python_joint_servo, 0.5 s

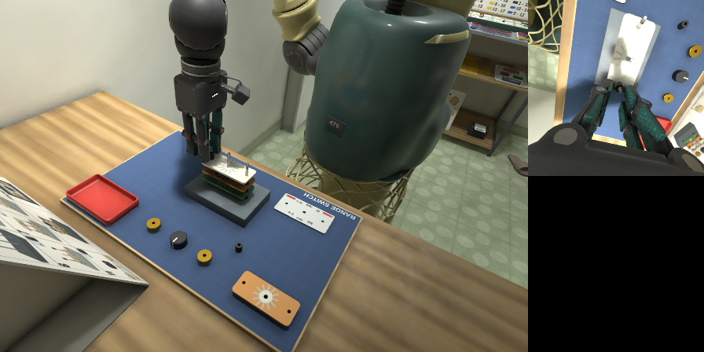R joints 155 15 32 115 -31 -55 123, 613 -61 921, 0 0 -100, 98 20 0, 22. Torso joints 410. Camera 927 346 1291, -59 -47 -65, -68 73 10
arm.servo_j([2.708, 0.263, 0.565, 2.010, -0.546, -0.954, 2.155])
arm.gripper.move(0.022)
torso.move(0.410)

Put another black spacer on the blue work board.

arm.servo_j([2.705, 0.263, 0.566, 2.012, -0.549, -0.950, 2.159])
arm.gripper.move(0.000)
